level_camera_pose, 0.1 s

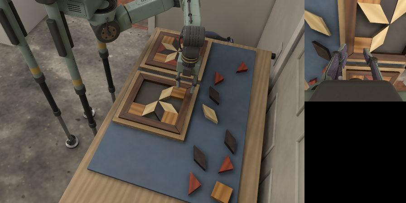R 133 794 694, -1 100 0, -97 -1 25, 46. Base. Camera 878, 0 79 61, 100 0 0
R533699424499600500403499525046 B500500500

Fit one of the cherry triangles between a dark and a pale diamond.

R547699431500600500403500522046
